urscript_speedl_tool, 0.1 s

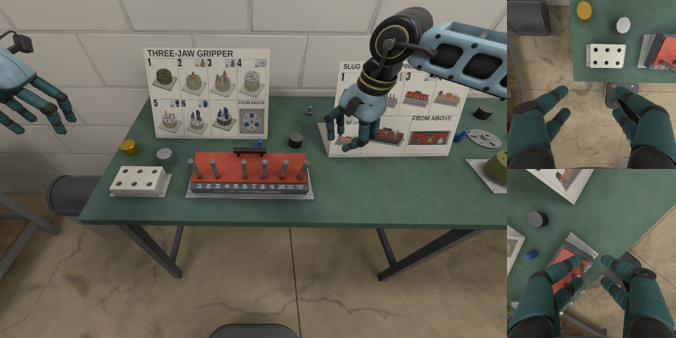R 214 343 383, -5 100 7, 61 9 -79, 25, tips 19 -20 131, 19 21 131, -19 21 131, -19 -21 131. L -412 264 342, 0 100 1, 100 0 0, 64, tips 18 40 131, 19 -40 131, -19 -40 131, -19 40 131. Base. Head 0 50. Camera 554, 0 77 64, 100 0 0

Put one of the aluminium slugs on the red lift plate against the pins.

speedl(in_tool([0.129, 0.186, 0.012, -0.05, -0.06, -0.71]), a=5) # right
rq_move(197) # right
set_thumb([0.000, 0.000, 0.000]) # right
set_index([0.000, 0.000, 0.000]) # right
set_middle([0.000, 0.000, 0.000]) # right
set_ring([0.000, 0.000, 0.000]) # right
speedl(in_tool([-0.002, 0.003, -0.002, 0.00, 0.00, 0.00]), a=5) # left
rq_move(109) # left
set_thumb([0.000, 0.000, 0.000]) # left
set_index([0.000, 0.000, 0.000]) # left
set_middle([0.000, 0.000, 0.000]) # left
set_ring([0.000, 0.000, 0.000]) # left
set_base([0.000, 0.000, 0.00])
set_head([0.00, 0.00])
